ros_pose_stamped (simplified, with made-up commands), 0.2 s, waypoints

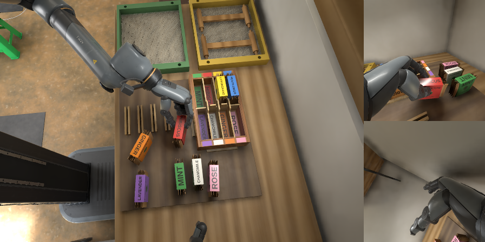R 530 -241 335, 75 66 1, 64 -72 -26, 96, tips 17 -13 122, 29 106 123, 6 107 125, -18 107 121. L 488 60 112, 7 -61 -79, -99 6 -14, 10, tips 16 -27 123, 25 -63 124, 6 -44 71, -13 -41 63. Camera 471 -152 722, 3 34 -94, 99 -10 0
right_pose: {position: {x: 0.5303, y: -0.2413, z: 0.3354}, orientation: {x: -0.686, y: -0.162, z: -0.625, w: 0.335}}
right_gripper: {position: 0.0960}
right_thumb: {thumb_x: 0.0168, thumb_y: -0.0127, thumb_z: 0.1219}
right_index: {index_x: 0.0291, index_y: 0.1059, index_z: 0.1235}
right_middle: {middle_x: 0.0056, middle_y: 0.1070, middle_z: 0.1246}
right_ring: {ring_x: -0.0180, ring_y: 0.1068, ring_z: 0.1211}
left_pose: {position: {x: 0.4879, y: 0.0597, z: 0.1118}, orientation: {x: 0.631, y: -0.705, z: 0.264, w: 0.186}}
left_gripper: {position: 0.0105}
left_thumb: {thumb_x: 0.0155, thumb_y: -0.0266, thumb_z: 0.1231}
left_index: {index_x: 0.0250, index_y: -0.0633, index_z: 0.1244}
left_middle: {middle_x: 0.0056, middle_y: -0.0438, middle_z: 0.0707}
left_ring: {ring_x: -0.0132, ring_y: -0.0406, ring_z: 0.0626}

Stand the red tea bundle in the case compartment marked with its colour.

right_pose: {position: {x: 0.5304, y: -0.2413, z: 0.3355}, orientation: {x: -0.686, y: -0.162, z: -0.625, w: 0.335}}
left_pose: {position: {x: 0.5078, y: 0.0831, z: 0.1501}, orientation: {x: 0.653, y: -0.684, z: 0.267, w: 0.184}}
left_gripper: {position: 0.0000}
left_thumb: {thumb_x: 0.0176, thumb_y: -0.0367, thumb_z: 0.1209}
left_index: {index_x: 0.0240, index_y: -0.0539, index_z: 0.1215}
left_middle: {middle_x: 0.0056, middle_y: -0.0438, middle_z: 0.0677}
left_ring: {ring_x: -0.0132, ring_y: -0.0406, ring_z: 0.0596}
